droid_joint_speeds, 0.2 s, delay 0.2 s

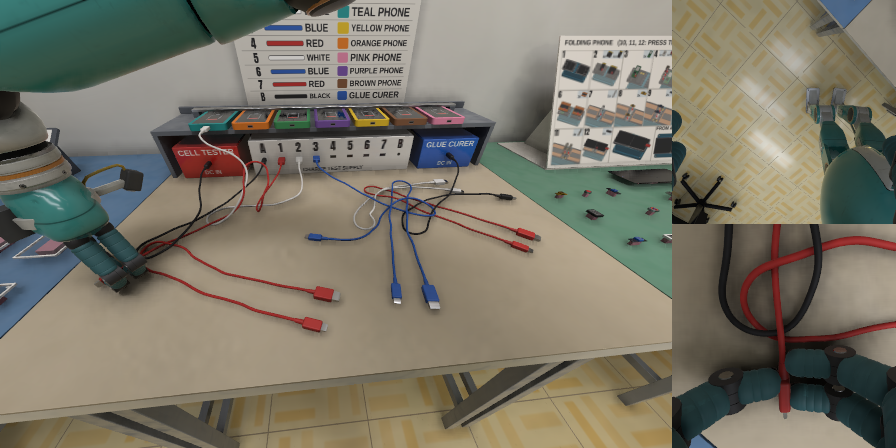R joints 84 17 -82 56 85 -74 -141, 520 5 1, -1 1 -100, -96 -29 1, 2, tips 0 -10 129, 12 8 130, -12 9 131. L joints -3 145 30 86 -36 101 -69, 346 330 491, 0 0 -100, 0 -100 0, 126, tips 0 75 145, 12 -74 147, -12 -74 147. Torso joints 486. Base. Head -46 39. Camera 168 -62 254, 54 -56 -63, -72 -70 0

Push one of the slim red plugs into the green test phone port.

[0.01, -0.02, 0.00, 0.03, -0.01, -0.01, 0.01, 1.00, 0.000, 0.000, 0.000, 0.000, 0.000, 0.000, 0.000, 0.000, 0.000, 0.00, 0.00, 0.00, 0.00, 0.00, 0.00, 0.00, 0.00, 0.000, 0.000, 0.000, 0.000, 0.000, 0.000, 0.000, 0.000, 0.000, 0.000, 0.000, 0.000, 0.00, 0.00, 0.00]
